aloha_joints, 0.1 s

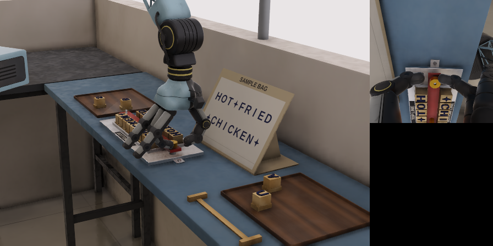R joints 7 56 -50 124 74 42 101, 394 -387 35, -2 1 -100, -84 54 2, 29, tips 0 -27 157, 30 122 159, 0 25 160, -30 125 157. Torso joints 556. Camera -700 -1039 535, 82 47 -33, 50 -87 0
[0.127, 0.979, -0.880, 2.173, 1.291, 0.725, 1.763, 0.19, 0.000, -0.027, 0.157, 0.030, 0.122, 0.159, 0.000, 0.025, 0.160, -0.030, 0.125, 0.157, 0.556]

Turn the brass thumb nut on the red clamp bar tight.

[0.092, 0.978, -0.882, 2.181, 1.298, 0.723, 1.787, 0.11, 0.000, -0.026, 0.157, 0.030, 0.126, 0.156, 0.000, 0.025, 0.160, -0.030, 0.124, 0.158, 0.555]
